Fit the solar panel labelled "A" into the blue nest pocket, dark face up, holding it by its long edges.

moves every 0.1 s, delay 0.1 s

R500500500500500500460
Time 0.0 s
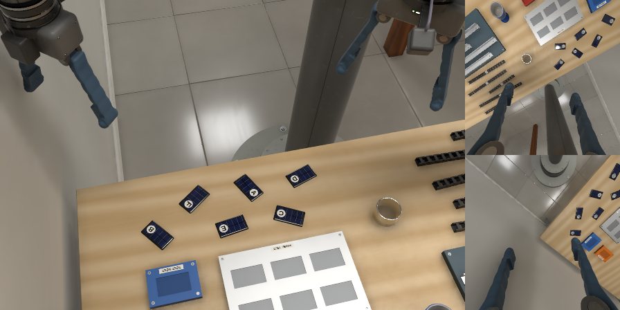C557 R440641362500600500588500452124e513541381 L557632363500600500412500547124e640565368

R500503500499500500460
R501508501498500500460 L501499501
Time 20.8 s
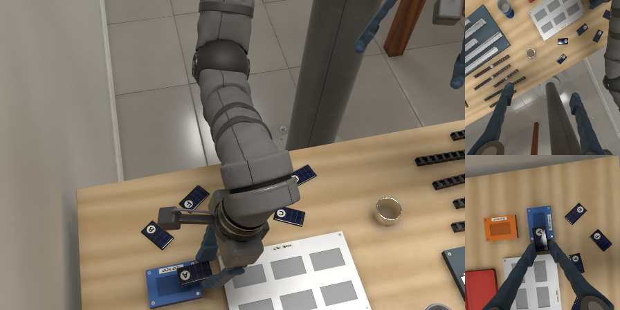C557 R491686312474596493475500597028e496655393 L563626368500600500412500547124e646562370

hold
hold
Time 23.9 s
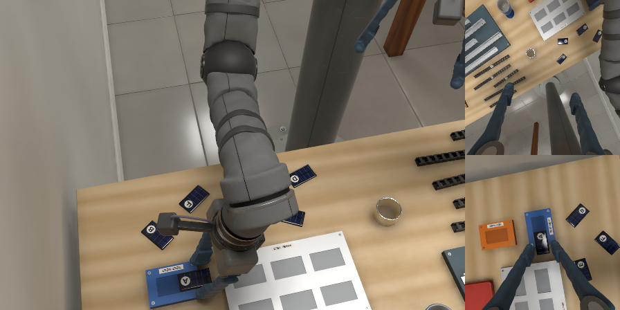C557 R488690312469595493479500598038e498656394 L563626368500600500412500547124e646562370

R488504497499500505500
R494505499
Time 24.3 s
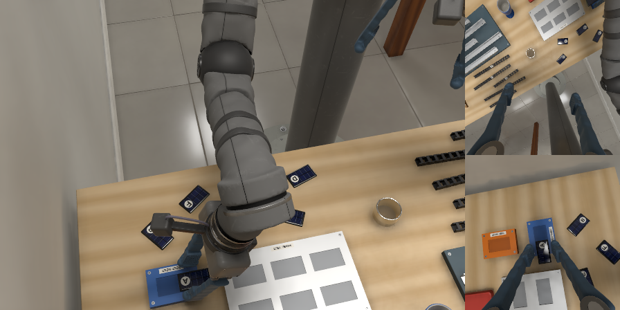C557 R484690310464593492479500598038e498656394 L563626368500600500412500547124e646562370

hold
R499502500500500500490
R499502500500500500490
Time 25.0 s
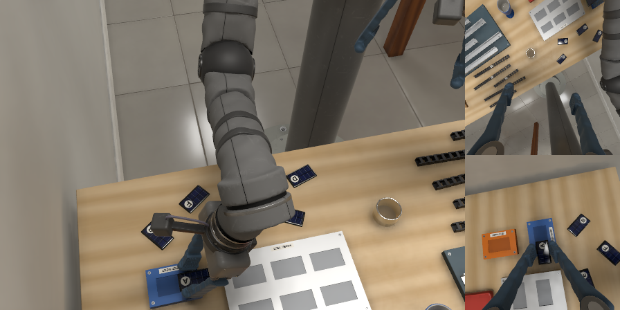C557 R484690310463593492479500598028e498656394 L563626368500600500412500547124e646562370

hold
hold
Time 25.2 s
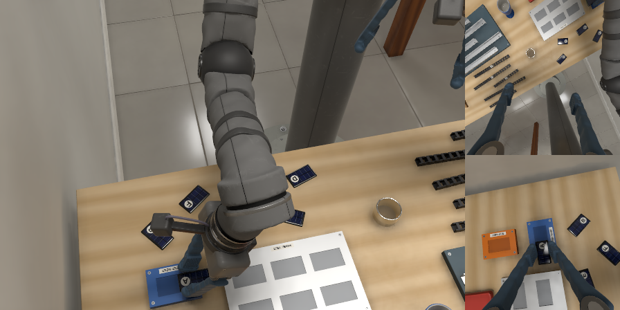C557 R483690310463593492479500598023e498656394 L563626368500600500412500547124e646562370

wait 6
R499502501
R497502500
R495502500
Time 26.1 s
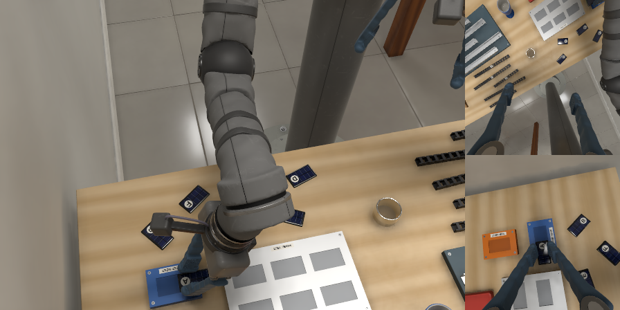C557 R483690310463593492479500598021e498656394 L563626368500600500412500547124e646562370

R492502499
R491502499
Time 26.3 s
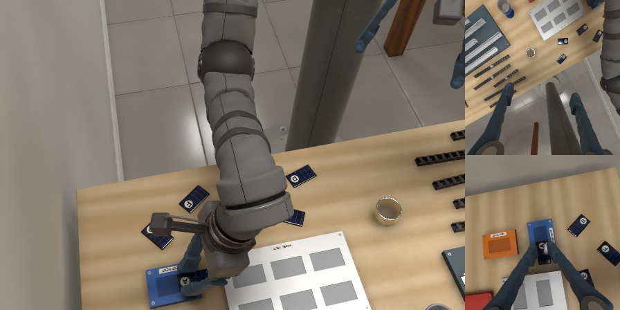C557 R483690310463593492479500598021e498656394 L563626368500600500412500547124e646562370

R490502498
R490503498500500500497
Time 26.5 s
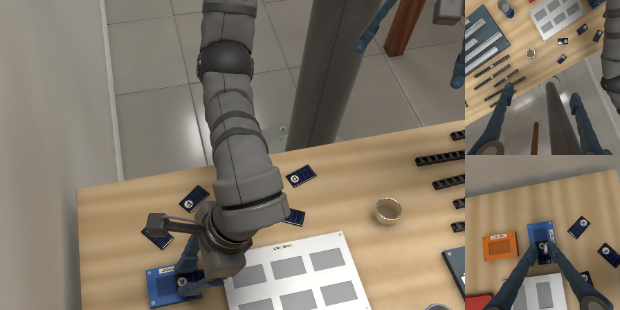C557 R482690310463593492479500598021e497656394 L563626368500600500412500547124e646562370

R490503498500500500490
R489503498500500500490
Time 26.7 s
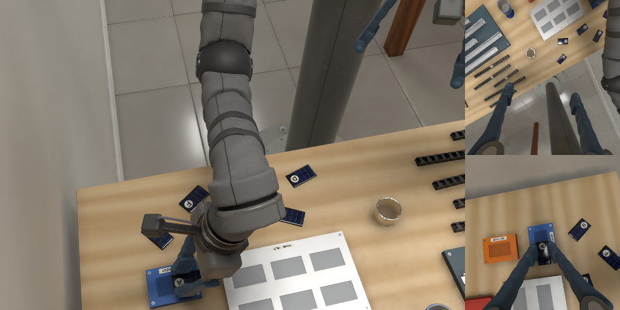C557 R480690310463593492479500598021e497656394 L563626368500600500412500547124e646562370

R489503498500500500490
R489503498500500500509
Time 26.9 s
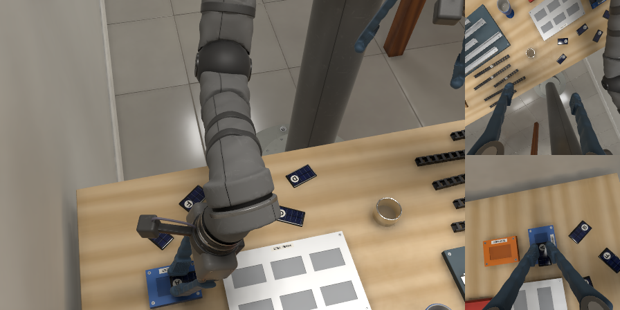C557 R479690310463593492479500598011e496656394 L563626368500600500412500547124e646562370

R490503499
R490502499
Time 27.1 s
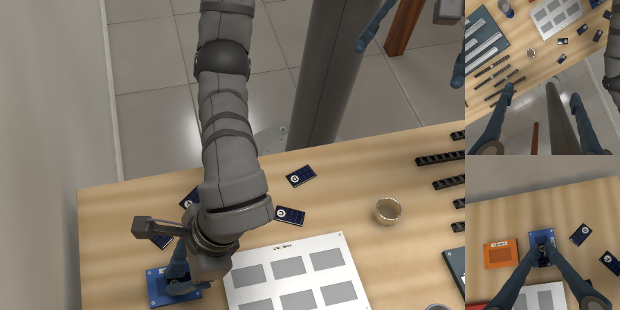C557 R477690309464593492479500598010e496655394 L563626368500600500412500547124e646562370

R490503499
R491502498
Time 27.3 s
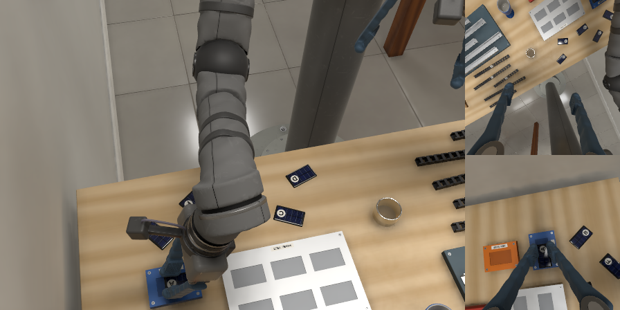C557 R476690309464593492479500598020e495655394 L563626368500600500412500547124e646562370

R493502498
R495502499
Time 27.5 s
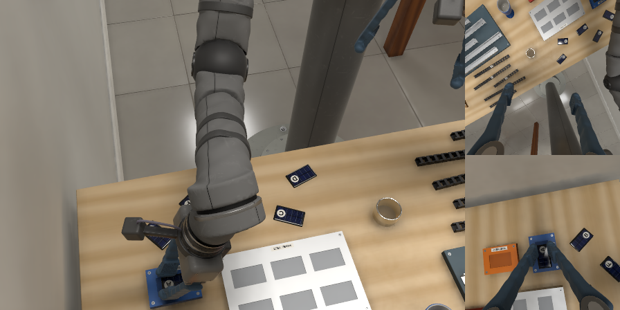C557 R474690309464593492479500598020e495655394 L563626368500600500412500547124e646562370

hold
hold
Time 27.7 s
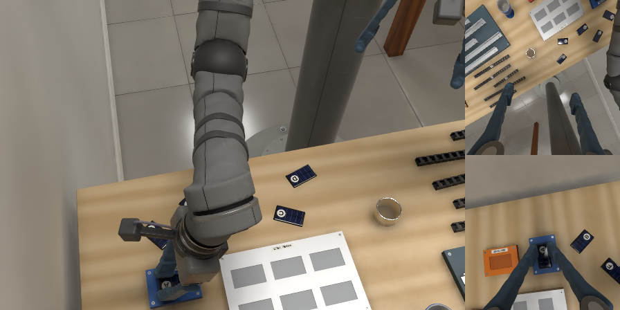C557 R474690308464593492479500598020e495655393 L563626368500600500412500547124e646562370

hold
hold
R498502500
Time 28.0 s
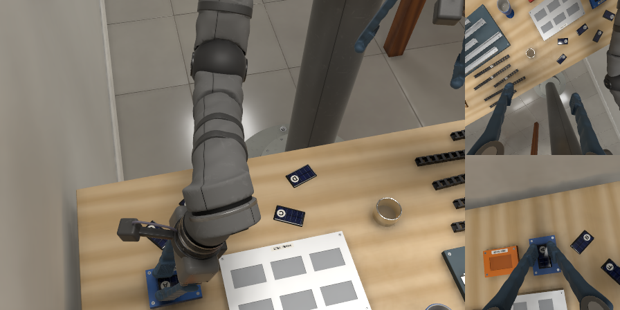C557 R473690308464593492479501598020e495655393 L563626368500600500412500547124e646562370

R497502500
R496502499
R496502499
